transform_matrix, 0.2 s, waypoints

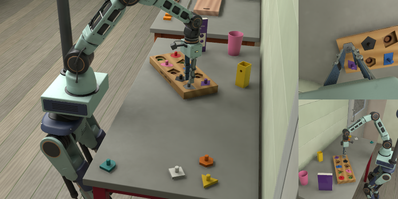R 473 232 995, 0 0 -100, -62 79 0, 26. Base. Camera 677 -1547 1949, -19 84 -52, 98 22 1
matrix: -0.786 -0.619 0.003 0.473 -0.619 0.786 -0.003 0.232 -0.001 -0.004 -1.000 0.995; gripper: 0.026
base: 0.000 0.000 0.000

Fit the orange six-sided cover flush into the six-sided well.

matrix: -0.785 -0.619 0.003 0.479 -0.619 0.785 -0.003 0.211 0.000 -0.004 -1.000 1.034; gripper: 0.038
